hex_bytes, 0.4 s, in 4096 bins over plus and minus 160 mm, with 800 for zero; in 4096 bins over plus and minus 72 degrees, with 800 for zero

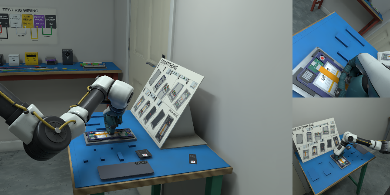R -123 468 1055, 0 100 1, -35 -1 94, 0, tips 17 40 105, 20 51 106, 6 44 72, -10 40 64, -21 39 58. Base. Camera 480, 1 28 96, 100 -4 0

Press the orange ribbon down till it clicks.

8047F6850800800800FFF8008008008008008008018027D18017FF7CC80C80D7D7800800800
